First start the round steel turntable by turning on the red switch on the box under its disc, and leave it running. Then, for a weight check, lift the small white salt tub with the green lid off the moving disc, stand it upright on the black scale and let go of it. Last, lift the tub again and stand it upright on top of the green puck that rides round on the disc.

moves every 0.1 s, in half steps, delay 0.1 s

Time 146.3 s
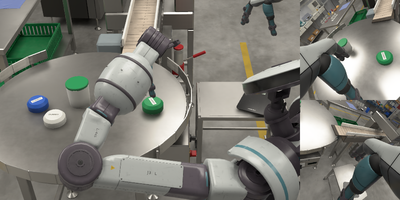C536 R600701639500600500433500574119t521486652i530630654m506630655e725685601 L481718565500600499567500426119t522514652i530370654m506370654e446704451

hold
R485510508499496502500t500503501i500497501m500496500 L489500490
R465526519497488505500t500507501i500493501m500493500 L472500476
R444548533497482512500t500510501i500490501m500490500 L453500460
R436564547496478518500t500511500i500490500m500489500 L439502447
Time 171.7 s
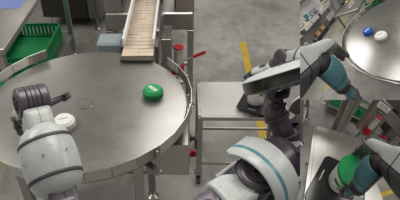C536 R631844729500600500417500556090t522504654i530614655m505615655e707748627 L403718495500600499567499426119t522514652i530370654m506370654e463724391

R500510500
R500506500t500508501i500493501m501498500
Rt500503500i500498500m500499500
Rt500499500i500501500m500501500
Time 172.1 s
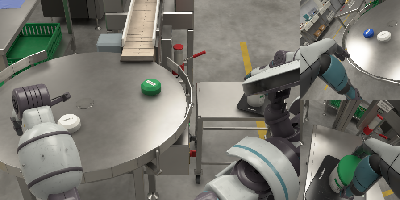C536 R631845729500600500417500556090t521504654i530614655m506615655e707749627 L403718495500600500567499426119t522514652i530370654m506370654e463724391

hold
R500504500i500501500m500501500
Rt500499500i500501500m500502500
Rt500498500i500503500m500503500
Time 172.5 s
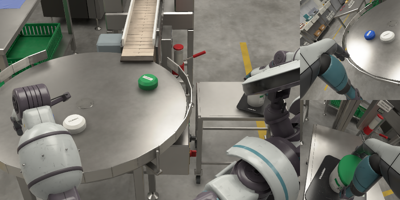C536 R631845729500600500417500556094t521502654i530617655m505617655e707749627 L403718495500600500567499426119t522514652i530370654m506370654e463724391

Rt500493500i500506500m500506500
Rt500491500i500507500
Rt500492500
R500496500t500497500m500502500
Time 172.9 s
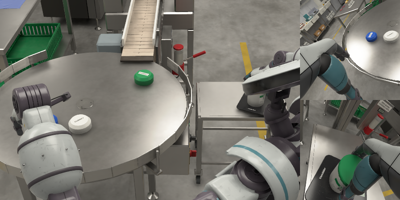C536 R631845729500600500417500556111t521491653i530625655m505622655e707749627 L403718495500600499567499426119t522514652i530370654m506370654e463724391

R500482500t500496499i500503500m500505500
R500464500t501493498i500504499m500508500
R500446500i500504499
R501438498t500497499
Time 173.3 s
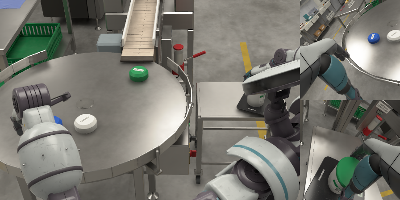C536 R631839729500600500417500556119t522486652i530628654m505629655e708747626 L403718495500600499567499426119t522514652i530370654m506370654e463724391

R502444501
R500458500t500501500
R500478500
R500492500500500500500
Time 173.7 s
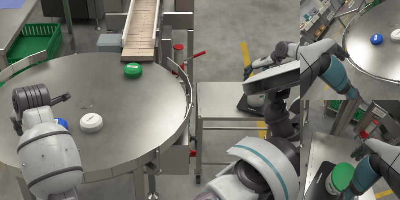C536 R631830729500600500417500556119t522486652i530630654m505630655e711744625 L403718495500600500567499426119t522514652i530370654m506370654e463724391

hold
hold
R500502500
R500508500
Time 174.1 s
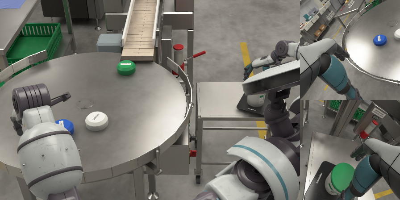C536 R631830729500600500417500556119t522486651i530630654m505630655e711744625 L403718495500600499567499426119t522514652i530370654m506370654e463724391

R499526502e490502506
R499544502
R498556504
R500558500
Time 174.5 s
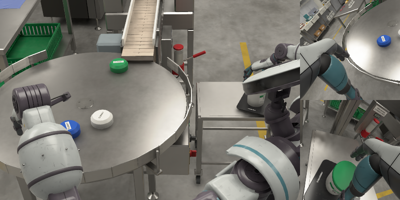C536 R631838729500600500417500556119t522486651i530630654m505630655e708746627 L403718495500600500567499426119t522514652i530370654m506370654e463724390

R500546500
R502528501
R500514500
hold
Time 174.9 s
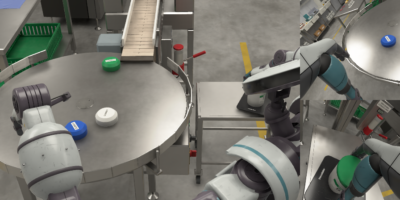C536 R631845729500600500417500556119t522486651i530630654m505630655e707749627 L403718495500600500567499426119t522514652i530370654m506370654e463724390

hold
Rt500509502i500495501m500497500
Rt500513502i500491501m500494500
Rt500515502i500489501m500491500
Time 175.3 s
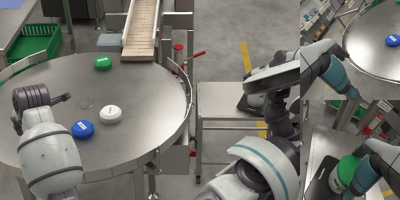C536 R631845730500600500417500556112t522493653i530624655m505628655e707749627 L403718495500600500567499426119t522514652i530370654m506370654e463724390

Rt500513500i500490500m500489500
Rt500505500i500490500m500489500
Rt499496500i500501500m500489500
Rt499504500i500499500m500501500
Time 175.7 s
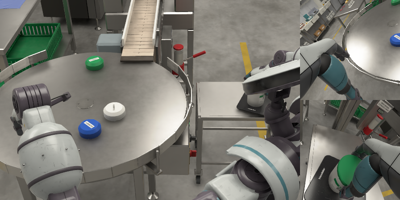C536 R631845730500600500417500556093t522501653i530615655m505614655e707749627 L403718495500600499567499426119t522514652i530370654m506370654e463724390

Rt500512501i500497501m500503500
Rt501520500i500490501m501501500
Rt501515500m501498500
Rt501514500i499489501m500496500
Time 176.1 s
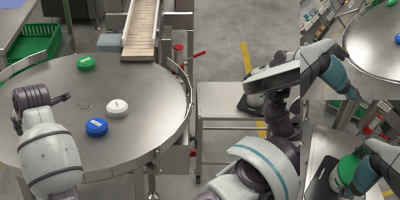C536 R631845730500600500417500556089t521506654i530615655m506616655e707749627 L403718495500600500567499426119t522514652i530370654m506370654e463724390

Ri499488501
R496490498
R495468496
R491438491
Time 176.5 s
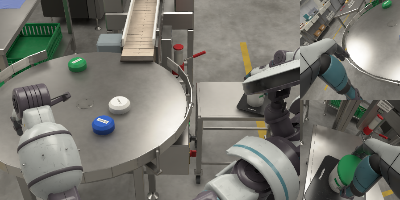C536 R631841729500600500417500556089t521506654i530615655m505615655e707748627 L403718495500600499567499426119t522514652i530370654m506370654e463724390

R485404486
R479388479500502500500
R474382476
R469386472
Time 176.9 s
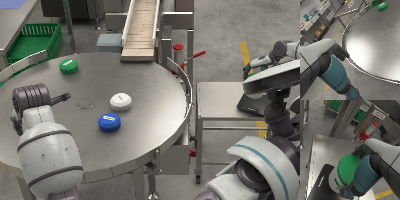C536 R626820725500600501418500557089t521506654i530615655m505615655e713741624 L403718495500600499567499426119t522514652i530370654m506370654e463724390

R464390468
R461390466500502500500
R456392461
R454396458
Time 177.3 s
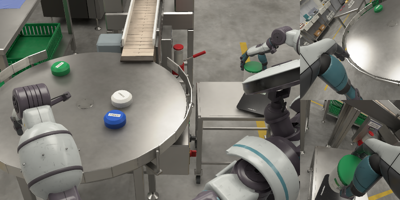C536 R618798717500600501418500557089t521506654i530615655m505615655e716737622 L403718495500600499567499426119t522514652i530370654m506370654e463724390

R449400454t502514500
R445404452498502499500
R441406447e491486509
R438412444e489486510
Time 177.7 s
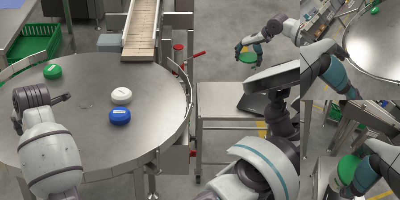C536 R608782709500600500419500558089t522506654i530615655m505615655e716734622 L403718495500600499567499426119t522514652i530370654m506370654e463724390

R434414442e485488513
R434420440500502500500
R432424439
R428428437
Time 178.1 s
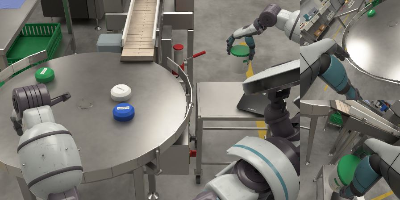C536 R595766696500600500419500559089t522506654i530615655m505615655e712732625 L403718495500600499567499426119t522514652i530370654m506370654e463724390

R424430435
R424434433
R423438430500502500500
R422444427e447488532
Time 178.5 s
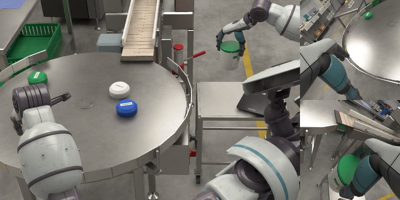C536 R579753683500600500419500559089t522506654i530615655m505615655e703732631 L403718495500600499567499426119t522514652i530370654m506370654e463724390

R419446428e442484532
R419448428e435484533
R418450426499502502500e429482533
R418458426e427484532
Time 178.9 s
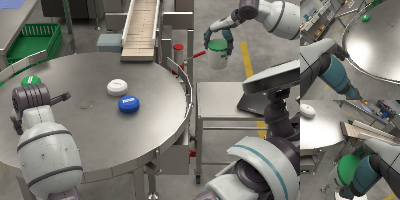C536 R563743668500600500420500560089t522506654i530615655m505615655e690728638 L403718495500600499567499426119t522514652i530370654m506370654e463724391

R416460425e417482531
R414464424e413480529
R413464423500500500500e407476527
R413468421e405474523
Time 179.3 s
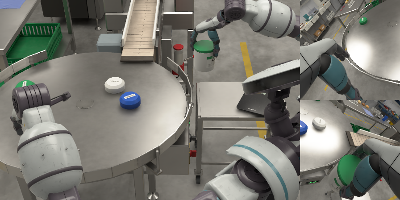C536 R545735653500600500420500561089t522506654i530615655m505615655e672724644 L403718495500600499567499426119t522514652i530370654m506370654e463724390

R413472421500502500500
R413474421
R413478421
R413480421e394472505
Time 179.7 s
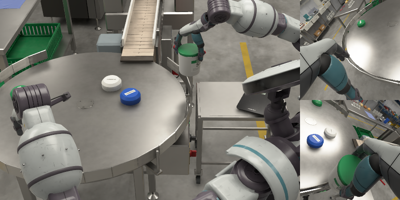C536 R527731637500600500421500561089t522506654i530615655m505615655e651720647 L403718495500600499567499426119t522514652i530370654m506370654e463724390

R412482420e398468500
R412484420502502501500e396466495
R412486420
R412488420
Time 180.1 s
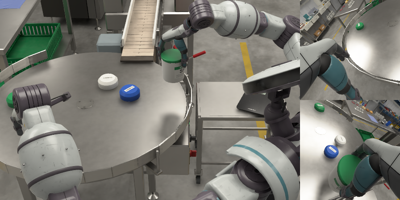C536 R509728620500600500422500562089t522506654i530615655m505615655e630714646 L403718495500600499567499426119t522514652i530370654m506370654e463724390

R412492420
R413496419e394478472
R413498419499502502500e397476469
R413498419e396480464
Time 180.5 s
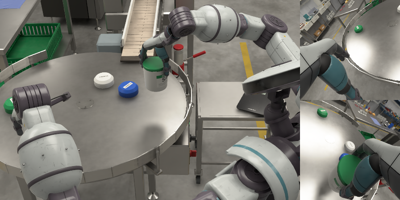C536 R491727604500600500422500563089t522506654i530615655m505615655e607709641 L403718495500600499567499426119t522514652i530370654m506370654e463724390

R412500420e396480457
R413504421502500501500e402484455
R413508421502502501500e402490451
R413508419e404488446 Le501500498
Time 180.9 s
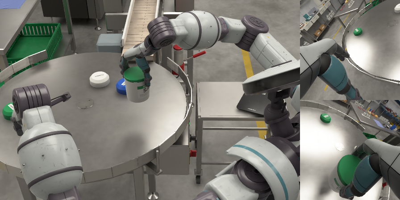C536 R473728588500600500423500563089t522506654i530615655m505615655e586706632 L402718495500600499567499426119t522514652i530370654m506370654e463723390

R414512419e407488440
R413516421e410494437
R413514423t500514500e412498434
R415520422501502503500e419500433
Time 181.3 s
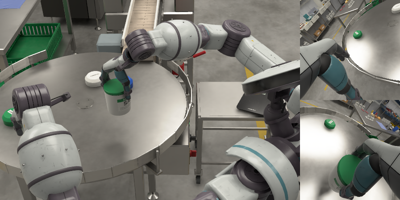C536 R455732572501600500423501564089t522506654i530615655m505615655e567705619 L402718495501600499567499426119t522514652i530370654m506370654e463724391

R415522422e420498426
R417526423e432474423
R418528426e444444418
R429526435e453458427
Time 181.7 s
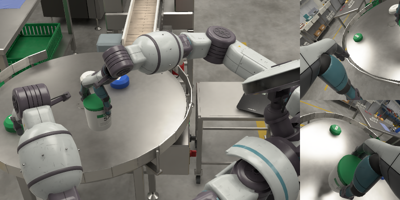C536 R438738556501600500424501565089t522506653i530615655m505615655e553700603 L403718495501600499567499426119t522514652i530370654m506370654e463724391

R444518449e459482441
R464516468499502502500e473502463
R484506488
hold
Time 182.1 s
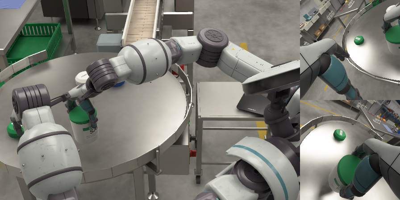C536 R429741548501600500424501565089t522506653i530615655m505615655e546698593 L402718495500600499567499426119t522514652i530370654m506370654e463724391

R502496501
hold
hold
hold
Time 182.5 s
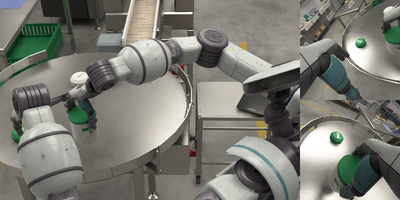C536 R429741548500600500424500565089t522506653i530615655m505615655e546698594 L403718495500600500567499426119t522514652i530370654m506370654e463724390

hold
hold
R502496501
hold
